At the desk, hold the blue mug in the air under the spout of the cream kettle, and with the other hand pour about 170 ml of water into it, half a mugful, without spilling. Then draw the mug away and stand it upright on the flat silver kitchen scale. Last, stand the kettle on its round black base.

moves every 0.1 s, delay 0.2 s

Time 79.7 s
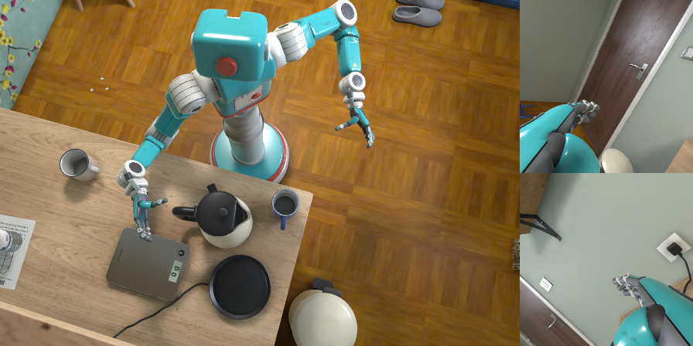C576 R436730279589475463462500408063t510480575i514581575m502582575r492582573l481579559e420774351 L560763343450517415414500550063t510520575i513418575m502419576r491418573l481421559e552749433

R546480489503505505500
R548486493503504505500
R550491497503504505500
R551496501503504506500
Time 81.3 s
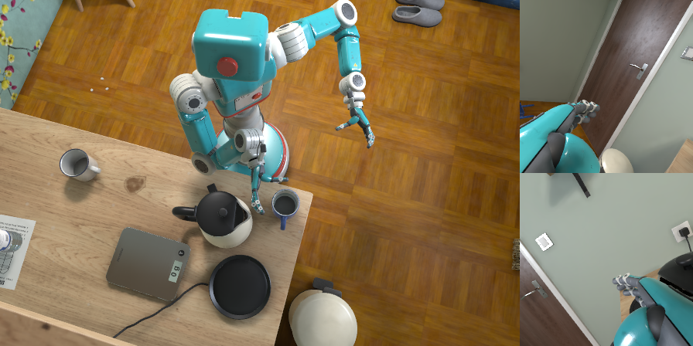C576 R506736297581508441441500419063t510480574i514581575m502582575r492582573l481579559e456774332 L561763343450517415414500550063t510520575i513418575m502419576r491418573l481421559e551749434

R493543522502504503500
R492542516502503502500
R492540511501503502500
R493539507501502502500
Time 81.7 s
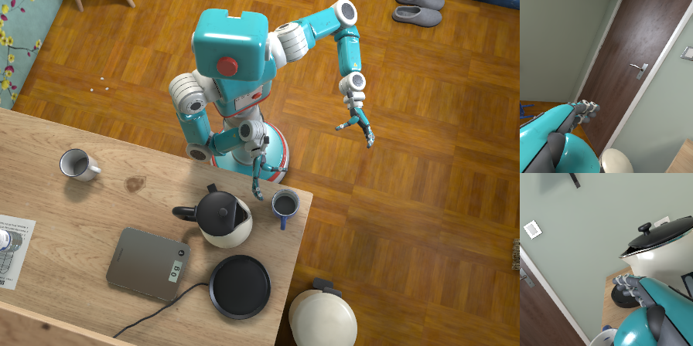C576 R505754307577513438437500422063t510480574i514581575m502582575r492582573l481579559e449780344 L561763344450517415414500550063t510520575i513418575m502419576r491418573l481421559e551749434

R493538504501502501500
R494534502501502501500
R495529502501502501500
R496521501
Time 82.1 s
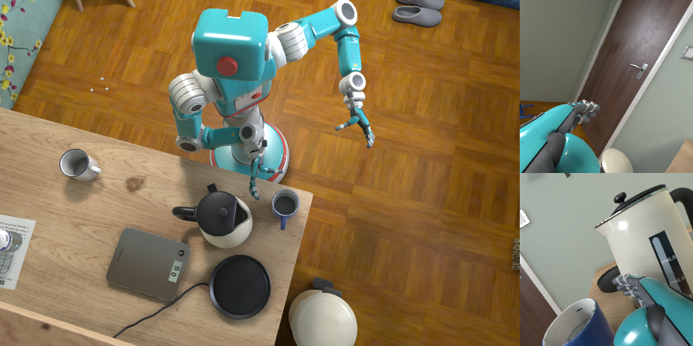C576 R502770310574515435434499425063t510480574i514581575m502582575r492582573l481579559e440782352 L561763344450517415414500550063t510520575i513418575m502419576r491418573l481421559e552749434

R496513501501501500500
R498506500
hold
R499500500
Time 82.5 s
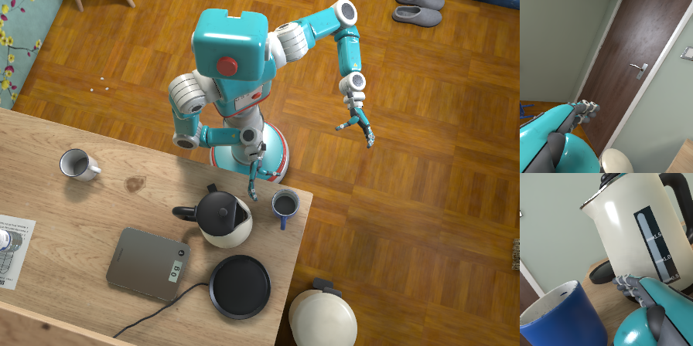C576 R501778310573517434433500426063t510480574i514581575m502582575r492582573l481579559e438782354 L561763344450517415414500550063t510520575i513418575m502419576r491418573l481421559e552749434

hold
hold
hold
R501499499
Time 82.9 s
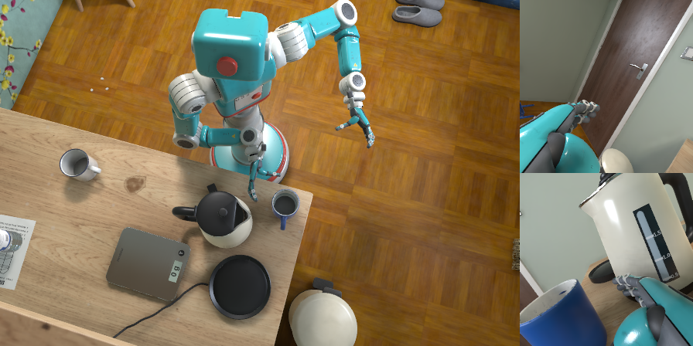C576 R501779310573517434433500426063t510480574i514581575m502582575r492582573l481579559e438782354 L561763344450517415414500550063t510520575i513418575m502419576r491418573l481421559e552749434

R503499497
R506499493
R509500491
R511500489e514500490
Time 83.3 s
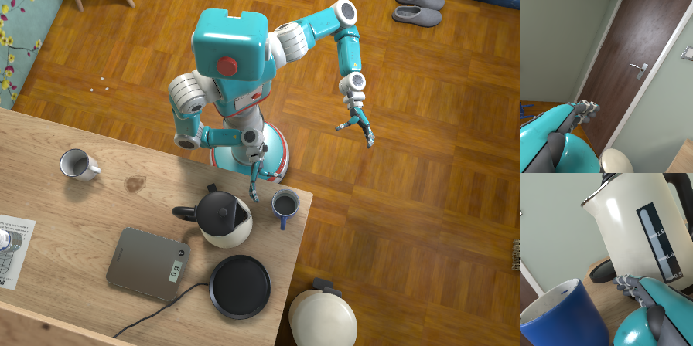C576 R502779309573517434433500426063t510480574i514581575m502582575r492582573l481579559e439782354 L561763344450517415414500550063t510520575i513418575m502419576r491418573l481421559e552749434

R512499488e515499489
R512499488e515499490
R512499488500500501500r500500501
R512499488
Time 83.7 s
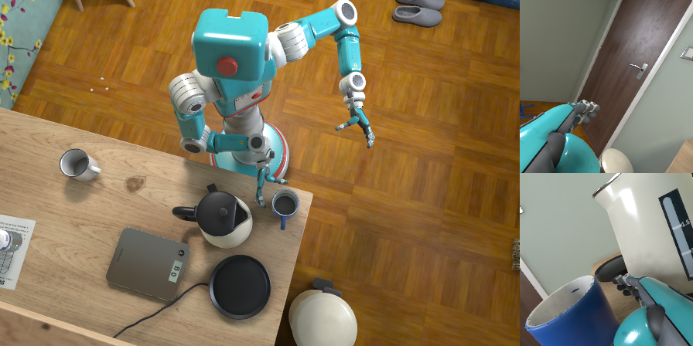C576 R507779305573517434433500426063t510480574i514581575m502582575r492582573l481579559e444782350 L561763343450517415414499550063t510520575i513418575m502419576r491418573l481421559e551749433

R510499489t500503502i500498501m500498502r500497502l501498502
R507500493t500506504i500494503m500498501
R504500496t500502501i500498501m500498501r500498501
Rt500505503i500496502m500498501
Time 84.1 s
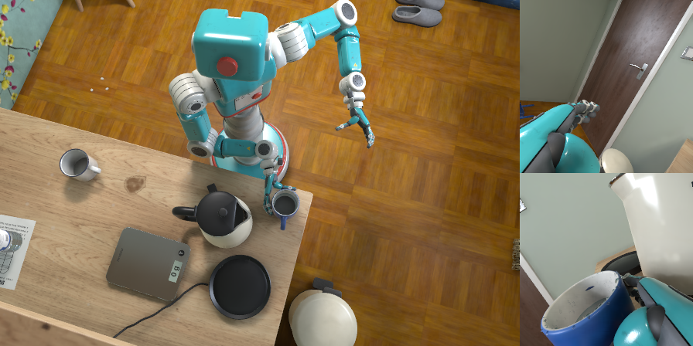C576 R513779299573518434433499426063t510482575i514580576m502581576r492581574l481578560e449781347 L561763343450517415414500550063t510520575i513418575m502419576r491418573l481421559e551749434

Rt500506502i500496502r500495503l500495504
Rr500494504
Ri500495502m500498500r500494503l500495504
Rm500498501r500496502
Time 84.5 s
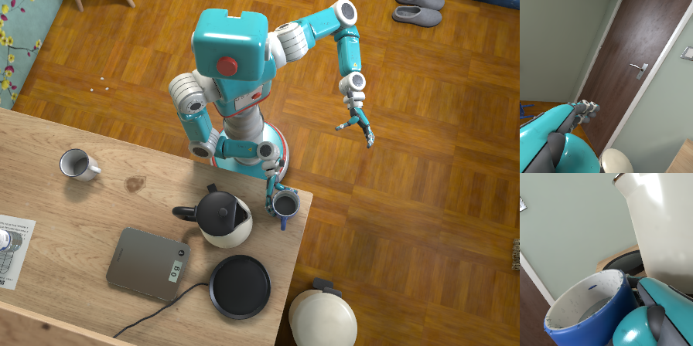C576 R514779299573518434433499426063t510486578i514577578m502579577r492577576l482574563e451781347 L561763344450517415414500550063t510520575i513418575m502419576r491418573l481421559e551749434

Ri500494503r500498501
Rt500502501m500499501
Rt501505502i500494502m500498501l500498501
R499499500t501507503i500493503m500497502r500498501
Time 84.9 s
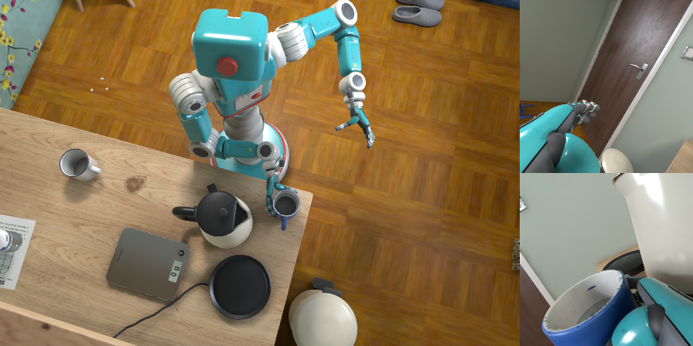C576 R514779299573518434433499426063t509488578i514575579m502577578r492573579l482571566e451781347 L561763343450517415414500550063t510520575i513418575m502419576r491418573l481421559e551749434

Rt501509503i500493503m500496502l500498501
Rt501511503i500492503r500497501
Rt501514503i500490503m500496501l500499501
Rt501515503i499489504m500496501r500497501l500499501
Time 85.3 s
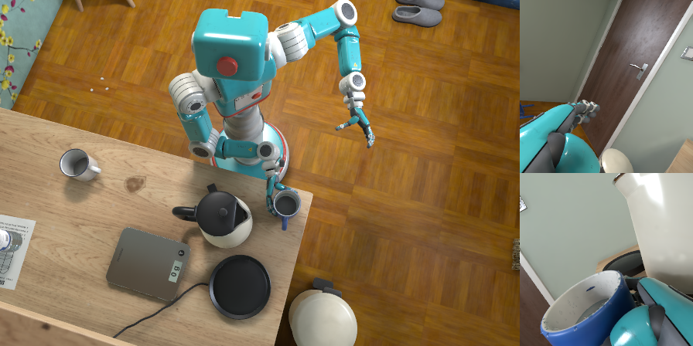C576 R514779299573518434433499426063t509489579i514574579m503574580r492573579l482569567e451781347 L561763344450517415414500550063t510520575i513418575m502419576r491418573l481421559e551749434

Rt500516503i499488504m500495501
Rt500517503i500487504m500495501r500496501
Rt500519503i500486504m500495501
Rt500521503m500495501r500496501l500499501
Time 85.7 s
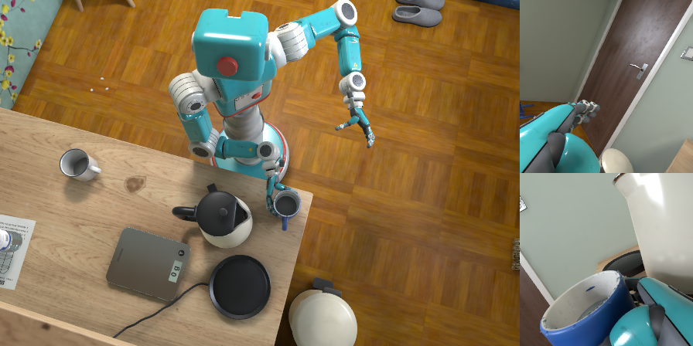C576 R514779299573518434433499426063t510490580i513574580m502573581r492572579l481568568e451781347 L561763344450517415414500550063t510520575i513418575m502419576r491418573l481421559e551749434

hold
Rt499524503i500485504m500494501l500498501
hold
Rt499526502i500484504m500493501r500495501
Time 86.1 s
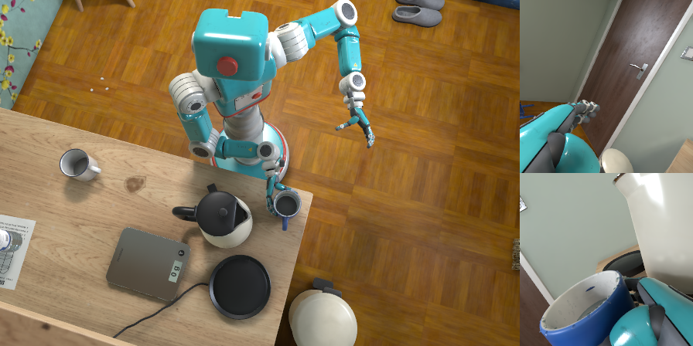C576 R514779299573518434433499426063t511490580i514573580m502572581r492572579l481568568e451781347 L561763344450517415414500550063t510520575i513418575m502419576r491418573l481421559e552749434

Rt499528502i500483504m500492501l500501500
hold
Rt499530501i500482504m501491501l500499501
Rt499531501i499481504r501494502l500497502
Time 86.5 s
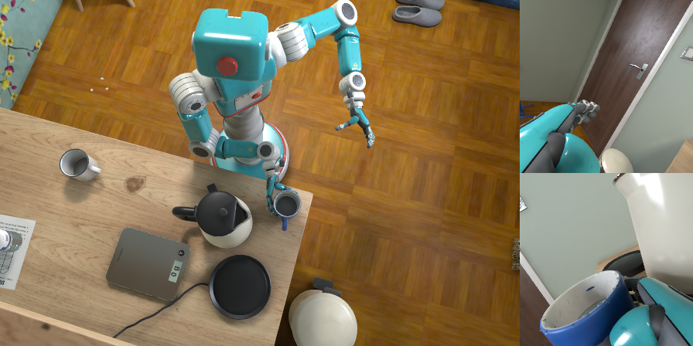C576 R514779299573518434433499426063t511490580i514573580m502572581r492572579l481568568e451781347 L561763344450517415414500550063t510520575i513418575m502419576r491418573l481421559e552749434

R499498500t498533500m501490501l500496502
R499495500
R499489500t498535499i500479504m500488501r500491502l501497502
R499484500t499536499i501478504m501487501r501490502l501498501
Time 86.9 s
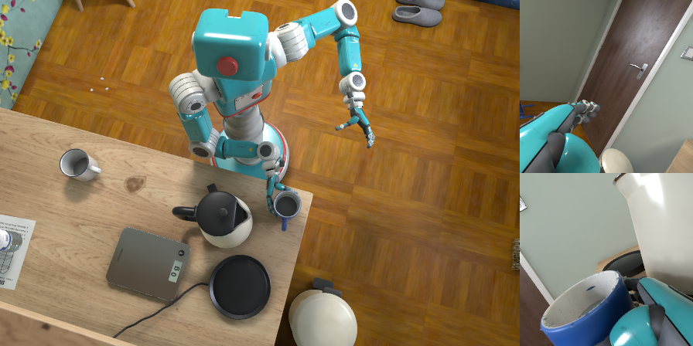C576 R514778299573518434433499426063t510491581i513573580m502573581r492572580l481567568e451781347 L561763343450517415414499550063t510520575i513418575m502419576r491418573l481421559e552749433

R499480501
R499476501500499499500t500536499l501495502
R499476500
R499478499e505497492
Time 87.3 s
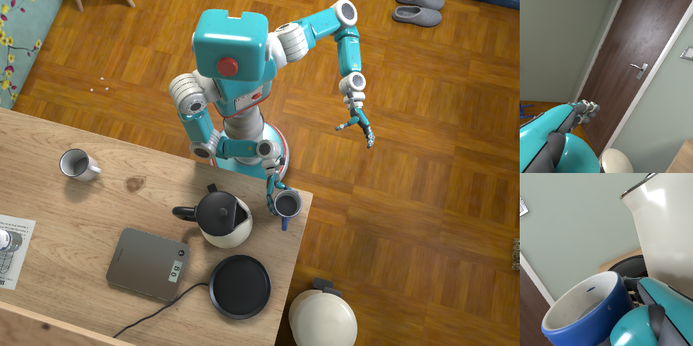C576 R514773298573518434433499426063t509491580i513573580m502573581r491572580l481568568e452781346 L561763343450517415414500550063t510520575i513418575m502419576r491418573l481421559e551749434

R499484500t500536499i500479504l501498501
R499489501
hold
Rt499535499l501496502
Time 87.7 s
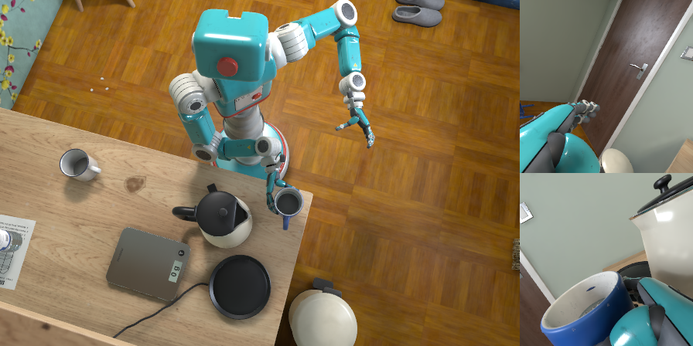C576 R514764298574518435434500425063t510490580i513573580m502573581r492572580l481567568e454780344 L561763343450517415414500550063t510520575i513418575m502419576r491418573l481421559e551749434

hold
hold
R498495500
R498490499500499500500i501480504m501486502r500490502l500496502
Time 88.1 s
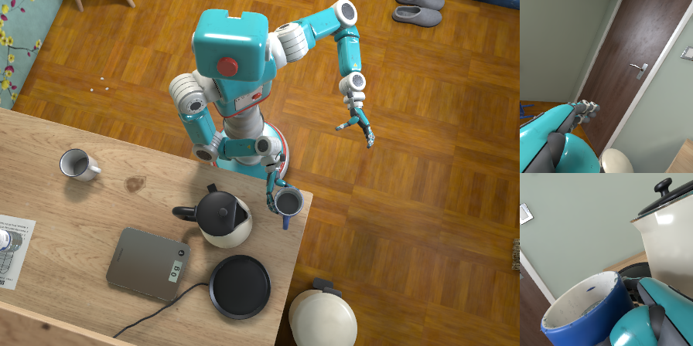C576 R514764298574518435434500425063t510490581i513573580m502573581r492572580l481567568e454780344 L561763343450517415414500550063t510520575i513418575m502419576r491418573l481421559e551749434

R498482499
R498475499499498500500e505493485
R497467498e506488474
R497461497499498500500e508483469
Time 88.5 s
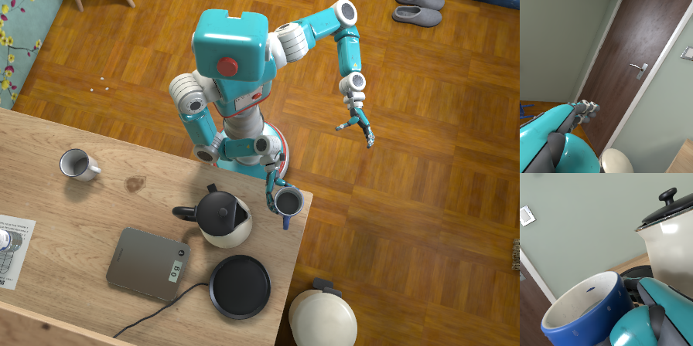C576 R514759298574518435434500425063t510491581i513573580m502573581r491572580l481567568e455780343 L561763343450517415414500550063t510520575i513418575m502419576r491418573l481421559e551749434

R497457497499497499500e513482473
R497455497499497499500e517482479
R496455496499498500500e519482482
R493457495499498500500i501481504r501489502l501495502e516480482
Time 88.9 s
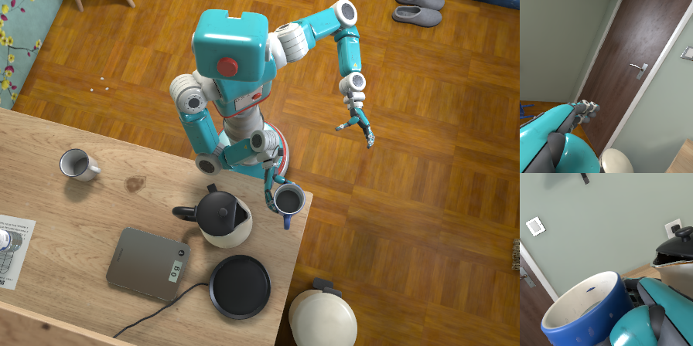C576 R513745296576517438437499423063t510491581i513573580m502573581r491572580l481567569e459773332 L561763343450517415414500550063t510520575i513418575m502419576r491418573l481421559e551749434

R488461492499497499500e509480482
R483464488e503481483
R478469483500498500500m501485501l501497501e494482481
R473473481500498500500e486484481
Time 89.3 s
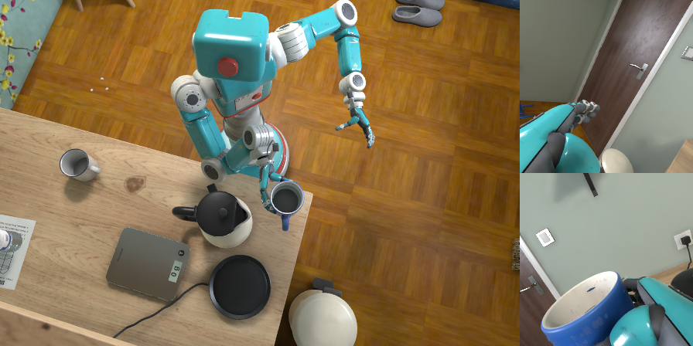C576 R511727294579516441440499420063t510491581i513573580m502573581r491572580l481567569e465765325 L561763343450517415414499550063t510520575i513418575m502419576r491418573l481421559e551749434

R469478479e481488484
R466482478499499499500
R464487478
R463491479500499500500
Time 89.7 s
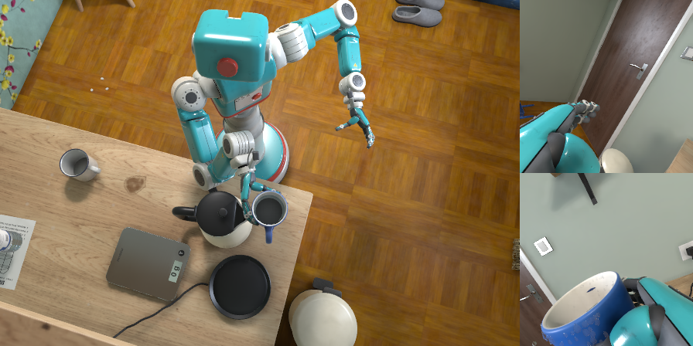C576 R501716286580516443442499419063t510491581i513573580m502573581r491572580l481567568e461758317 L561763343450517415414500550063t510520575i513418575m502419576r491418573l481421559e551749434

R462495479i501482504m502485501r501488503l500497501
R460497480
R459499481e471502502
R460500482t499535499r502486503
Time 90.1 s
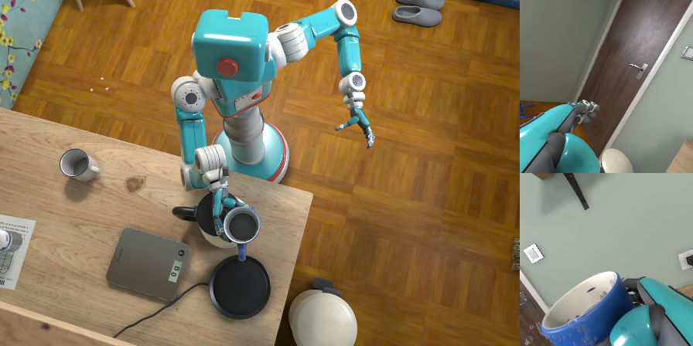C576 R484712275581516444443499418063t510491581i513574580m502573581r491572580l481567568e451757315 L561763343450517415414500550063t510520575i513418575m502419576r491418573l481421559e551749434

R460502483
R459504485
R458506487
R458508489e477503510
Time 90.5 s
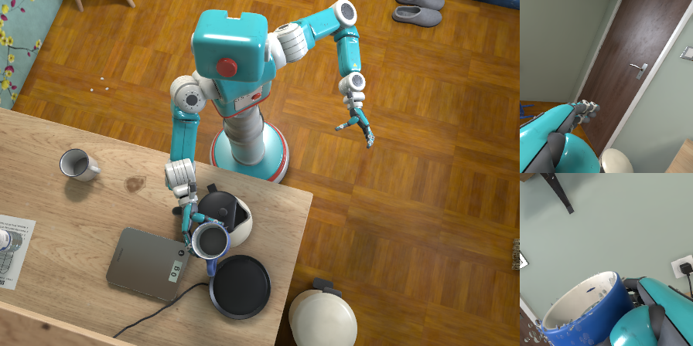C576 R467713267581516444443499418063t509491581i513574580m502573581r491572580l481567568e440758316 L560763343450517415414500550063t510520575i513418575m502419576r491418573l481421559e551749434

R459508490500501500500e477502511
R459508490
R459510491499502500500
R461512492
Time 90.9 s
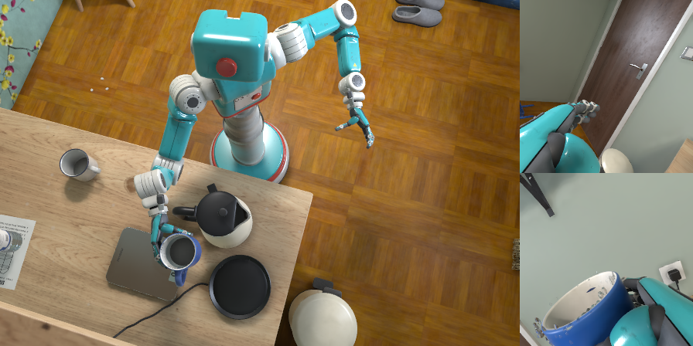C576 R452717262581516444443499418063t509491581i513573580m502573581r492572580l481567568e430759321 L560763343450517415414500550063t510520575i513418575m502419576r491418573l481421559e551749434

R464516494500502500500
R467521496500503500500
R470526499500504500500
R472530501500504500500
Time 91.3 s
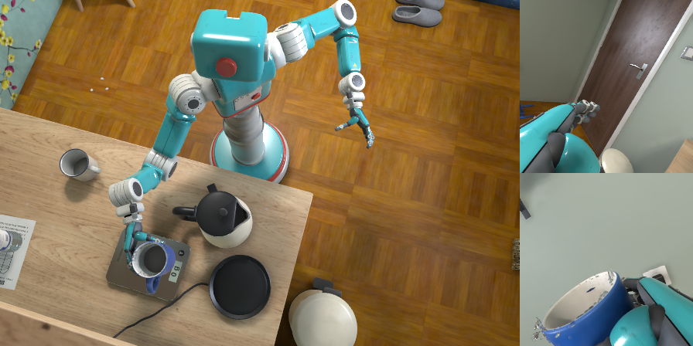C576 R433724257580515441441499419063t509491581i513573580m502573581r492572580l481567568e425760324 L560763343450517415414500550063t510520575i513418575m502419576r491418573l481421559e551749434

R474532502500504500500
R475533503500504500500
R477533503500503500500
R480533503500503500500
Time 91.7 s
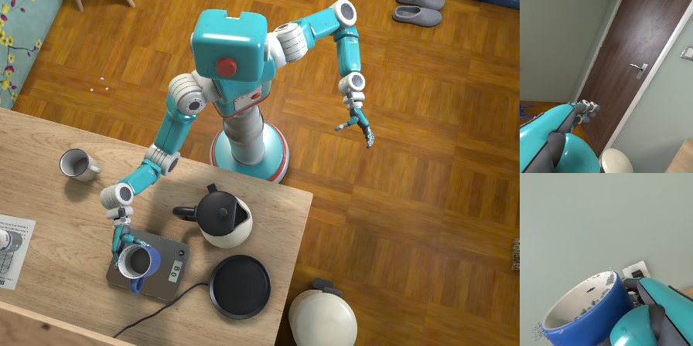C576 R423735257577515438437499422063t509491581i513574580m502573581r492572580l481567568e424765330 L560763343450517415414500550063t510520575i513418575m502419576r491418573l481421559e551749434

R484532503500503500500
R488531503500503500500
R492529502500503500500
R495528502t500535499i500482504m502484501r500485503l500496502
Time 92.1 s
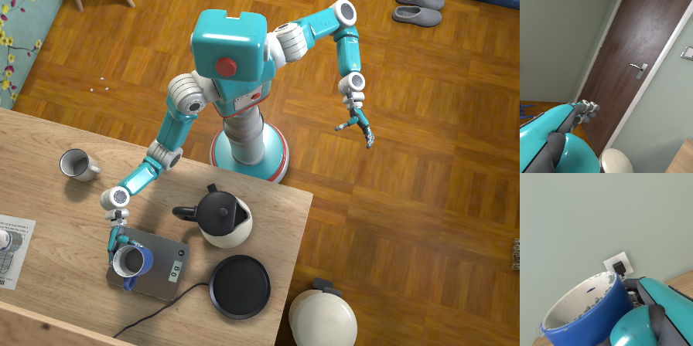C576 R414750257574515434433499425063t509491581i513573580m502573581r492572580l481567568e425770335 L560763343450517415414500550063t510520575i513418575m502419576r491418573l481421559e551749434

R497526502500502500500
R497523502
R498519502500502501500
R498514502
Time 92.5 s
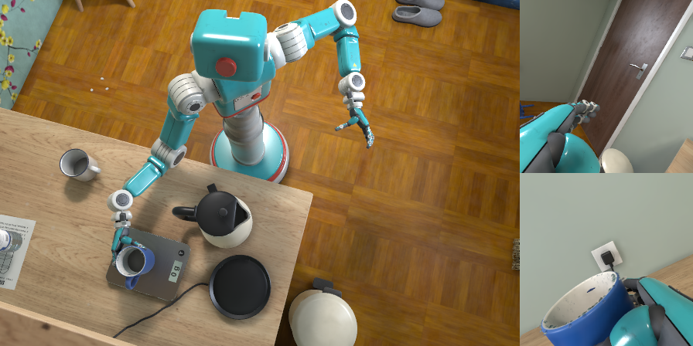C576 R411764257571515431431499428063t510491581i513573580m502573581r491572580l481567568e427772337 L560763343450517415414500550063t510520575i513418575m502419576r491418573l481421559e551749434

R499509501500501500500
R500505501
hold
hold
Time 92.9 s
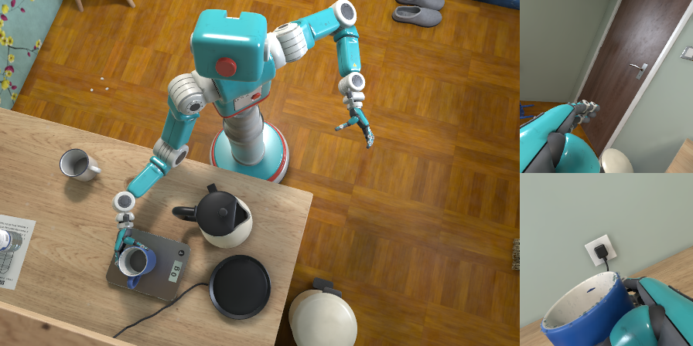C576 R410770257570516430429499429063t510491581i513573580m502573581r491572580l481567568e428773338 L560763343450517415414500550063t510520575i513418575m502419576r491418573l481421559e551749434

hold
hold
hold
R501497502
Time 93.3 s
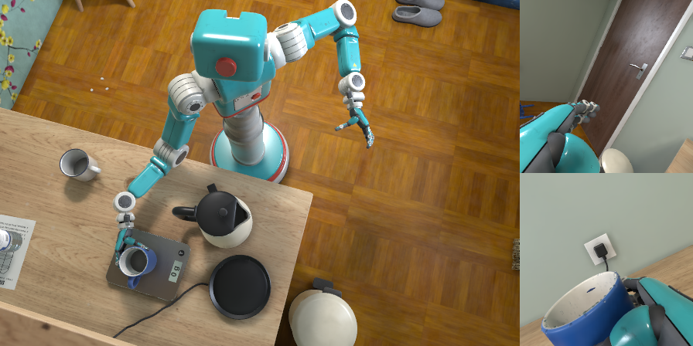C576 R410771257570516430429499429063t510491581i513573580m502573581r491572580l481567568e428773338 L560763343450517415414500550063t510520575i513418575m502419576r491418573l481421559e551749434

hold
hold
hold
R500499502499500500500
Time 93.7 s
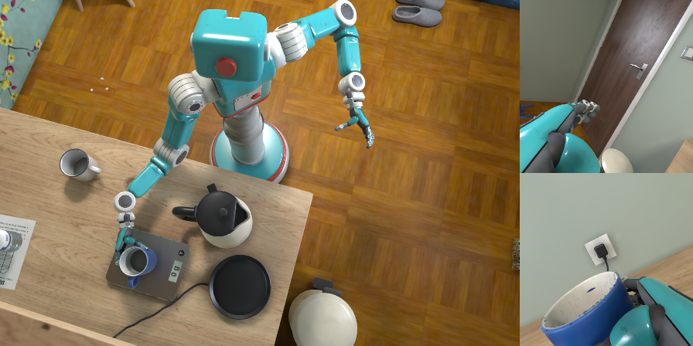C576 R410770257570516430429499429063t510491581i513573580m502573581r491572580l481567568e428773338 L560763343450517415414500550063t510520575i513418575m502419576r491418573l481421559e551749434

R500500502m501484501r502486502l500497501
R500502502499500499500
R500504502498500499500
R500504502498500499500
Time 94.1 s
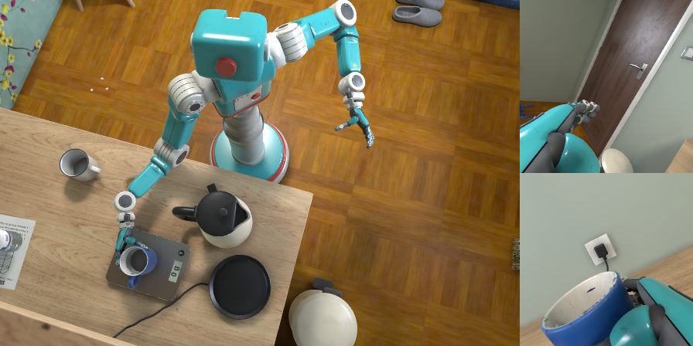C576 R410771258570515430429499429063t510491581i513573580m502573581r491572580l481567568e428774338 L560763343450517415414500550063t510520575i513418575m502419576r491418573l481421559e551749434

R500504502
R500503502499500499500
R500503502
hold
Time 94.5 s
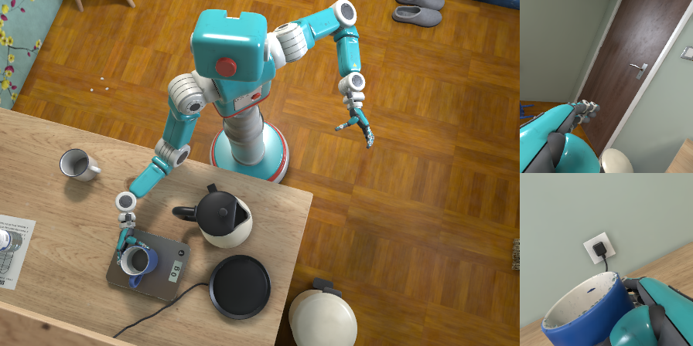C576 R410773258570513430429498429063t510491581i513573580m501573581r492572580l481567568e429774338 L560763343450517415414500550063t510520575i513418575m502419576r491418573l481421559e551749434

R501500501
hold
R501501500t498527501i501486503m502488501r500491502l501498501
Rt499509502i500496502m501496501r500497501l500499500
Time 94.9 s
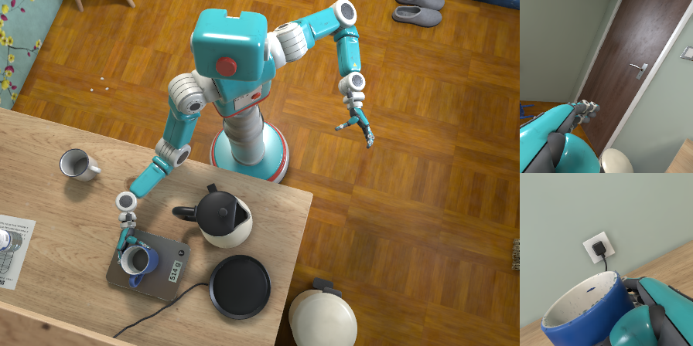C576 R410774258570512430429498429063t511491581i513573580m502572581r492572580l481567568e429774338 L560763343450517415414500550063t510520575i513418575m502419576r491418573l481421559e551749434

Rt499499500i500501500m500501500r500501499l500501499
R499500501t499497499i499503498m499503498r500503498l499503498
Rt499496498i499504497m499505496r500504497l499505497
Rt500492495i500510492m500510493r500508495l499510494
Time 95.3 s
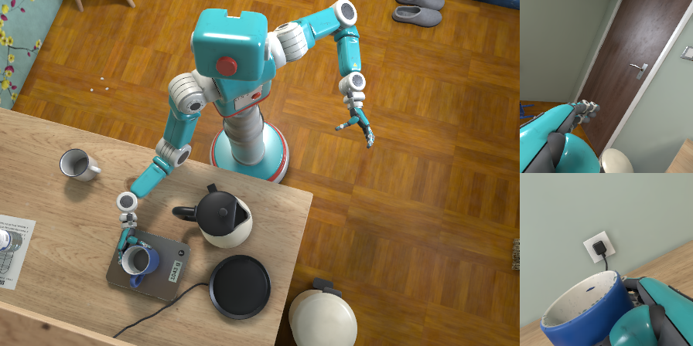C576 R410774258570512430429498429063t511489580i513576579m502574581r492573580l481567567e429774338 L561763343450517415414500550063t510520575i513418575m502419576r491418573l481421559e551749433

Rt502490492i501506495m501506496r500507495l500508495
Rt500495495i501501499r500505496l501505496
Rt498500499l501502498
Rt499503501
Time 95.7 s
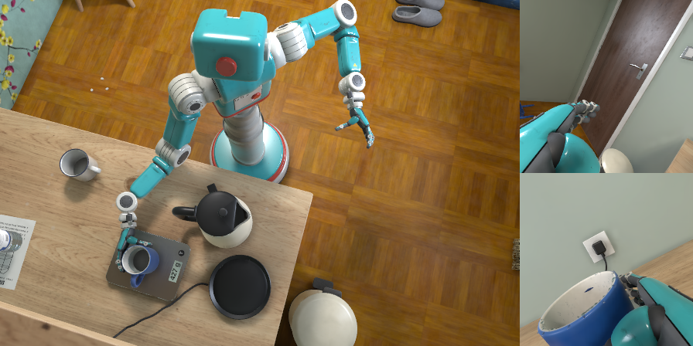C576 R410774258570512430429498429063t511480575i513583573m502582576r492580575l480577562e429774338 L560763343450517415414500550063t510520575i513418575m502419576r491418573l481421559e551749433

Rt499502502l500501499
Rt500501501
hold
hold
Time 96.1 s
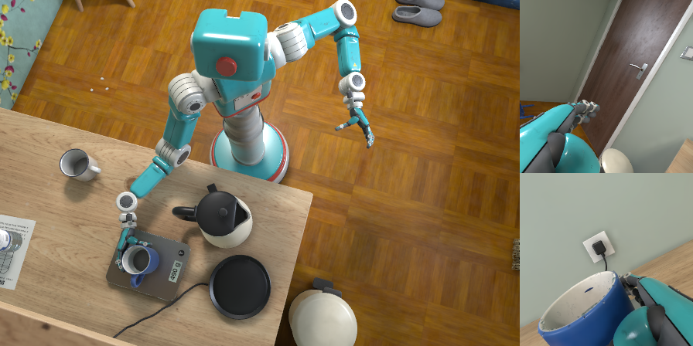C576 R410774258570512430429498429063t510480574i514581575m502582576r492582573l481579560e429774338 L560763343450517415414500550063t510520575i513418575m502419576r491418573l481421559e551749434

hold
hold
hold
hold
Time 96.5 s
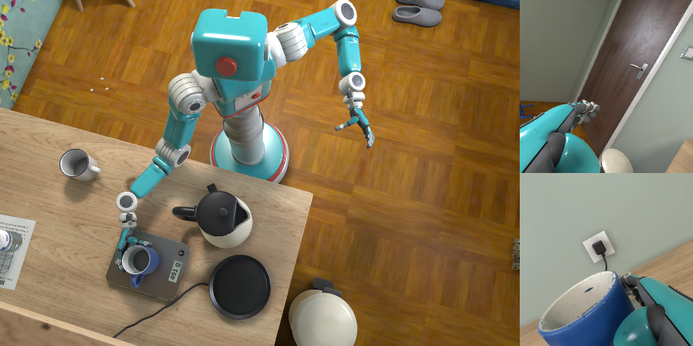C576 R410774258570512430429498429063t510481575i514581575m502582576r492582573l481579559e429774338 L560763343450517415414500550063t510520575i513418575m502419576r491418573l481421559e551749434

R499500500
hold
hold
hold
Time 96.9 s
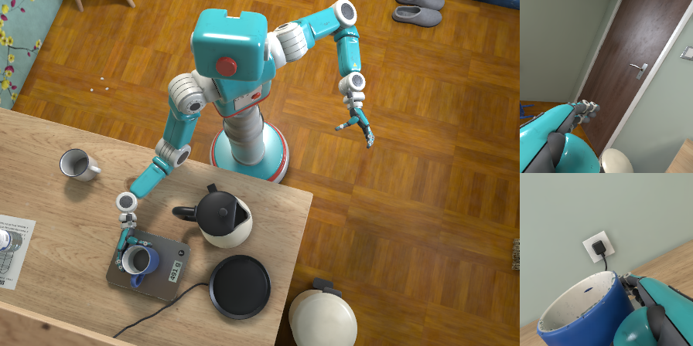C576 R410775258570512430429498429063t510481575i514581575m502582576r492582573l481579559e429774338 L560763343450517415414500550063t510520575i513418575m502419576r491418573l481421559e551749434

R498499504
R494498507
R489498512
R485497517t500501501r500500501
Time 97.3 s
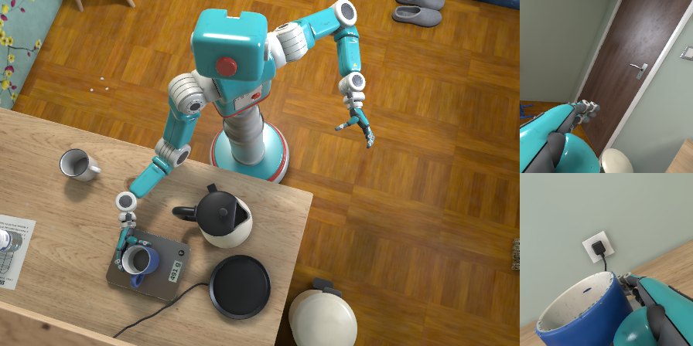C576 R409774259570512430429498429063t510481575i514581575m502582576r492582573l481579559e429774338 L560763343450517415414500550063t510520575i513418575m502419576r491418573l481421559e551749434

R484496520499500499500t500501500
R485495523498499498500t500503502i500497502m500497502r500497502l500498502
R492493526496498496500t500508504m500497501
R500491528495497493500t500501501i500497503m500496503r500495503l500496504
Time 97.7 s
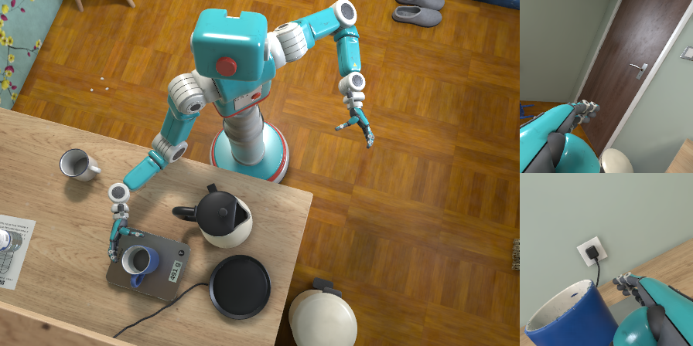C576 R403773266570511430429498429063t510481575i514581575m502582576r492582574l481579559e426774342 L560763343450517415414500550063t510520575i513418575m502419576r491418573l481421559e551749434

R511490530493496491500t500502501i500497503m500496503
R520489531491496489500i500495503m500496503r500496503l500496503
R527490529490496487500t500502501m500496502
R532491527490497487500t500502501i500497501r500497502l500497502
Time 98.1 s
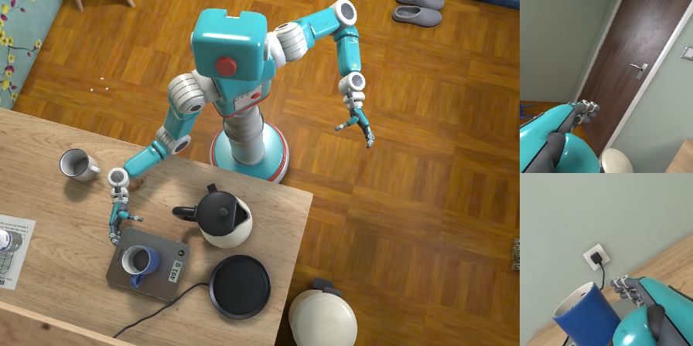C576 R405769277574498433433500426063t510485578i514577578m502577579r492577577l481575563e428778349 L560763343450517415414500550063t510520575i513418575m502419576r491418573l481421559e551749433

R536493525490498487500t500503501m500498501
R536494522490499488500t500503501i500497501e535507523
R523496514493499493500t500516504i500490503m500495501e511502527
R508498506t500502501i500499501m500499501e486498527
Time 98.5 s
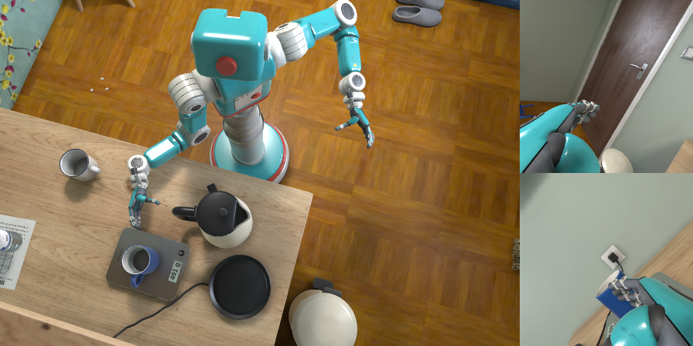C576 R419765289573474437435502424063t510488579i513573580m502573581r492574579l481571566e442783358 L561763343450517415414500550063t510520575i513418575m502419576r491418573l481421559e551749433

R500499501500500499500t500512502i500495502m500496501e473494524
R498500500t500493498i500505498m500502500e472492521
Rt500493498e472490517
Re474490513
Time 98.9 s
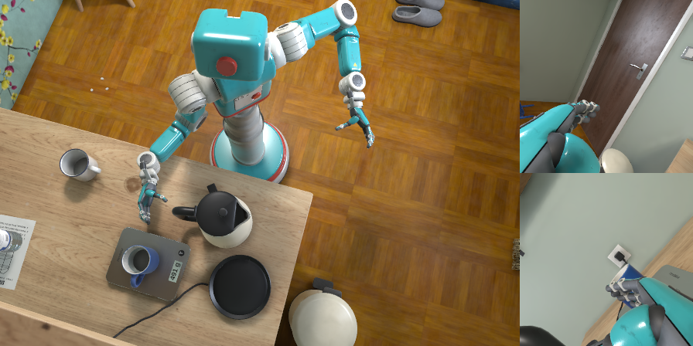C576 R423764291572468439436501423061t510498582i513568582m502570582r492573579l481571566e440782369 L560763344450517415414500550063t510520575i513418575m502419576r491418573l481421559e552749434

Re476489510
R501500502i500502499e482490508
R511499507497500496500t500506502i500499501m500498501e500497509
R521496512495500493500t500500501i500500501m501500500e518504510
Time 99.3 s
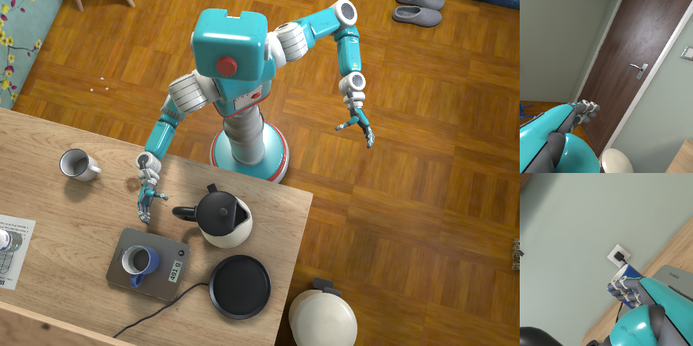C576 R423764291572469439436502423063t510489580i513572580m502573581r492573579l481571566e428778375 L561763343450517415414500550063t510520575i513418575m502419576r491418573l481421559e552749433

R520496511495499494500t500506502i500498501m500498500
R513497508496499496500t500498499i500499500m500501499
R505499504m500501500
hold
